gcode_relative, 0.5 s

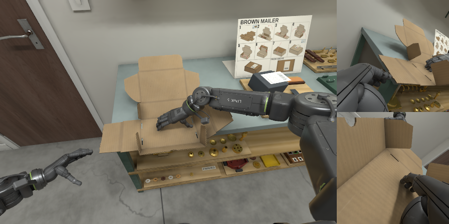R 503 -88 -2, 1 3 -100, 3 100 3, 81, tips 12 -31 88, 18 110 90, 3 110 91, -11 110 88, -26 106 69. L 379 249 11, -11 -91 -40, -99 13 -1, 81, tips 12 18 100, 17 -94 102, 3 -96 102, -10 -96 99, -23 -93 81. Base. Head -8 49. Camera 127 -10 544, 65 -9 -75, -13 -99 0

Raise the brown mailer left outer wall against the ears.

T1 G91 G1 X0.0 Y0.0 Z0.0 A0.0 B0.0 C0.0 S80.0
T1 M100 (thumb) 1.0 -0.3 0.7
T2 G91 G1 X-2.2 Y-0.6 Z-28.6 A-0.7 B0.1 C-0.2 S80.6
T2 M100 (thumb) 0.0 4.4 -3.8
T2 M100 (index) 0.3 -6.4 -3.9
T2 M100 (middle) 0.0 -4.8 -3.0
T2 M100 (ring) 0.0 -4.7 -3.7
T2 M100 (little) -0.7 -4.8 -4.0
